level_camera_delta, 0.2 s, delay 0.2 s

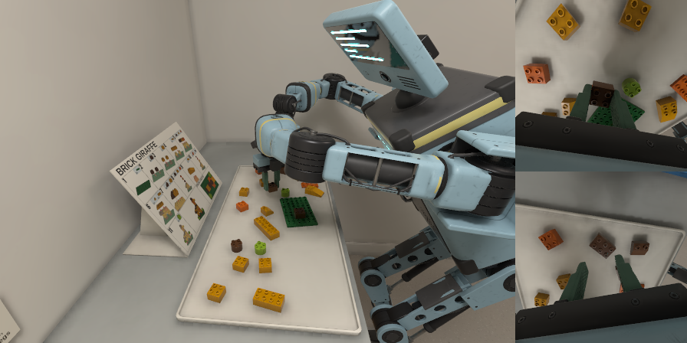R 92 436 1044, -1 100 0, 97 1 25, 44. L 27 466 838, 0 100 1, 92 -1 40, 30. Base. Camera 531, -2 44 90, 100 5 0

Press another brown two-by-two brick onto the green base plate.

R500500500 L576506453499537499490 B500500500
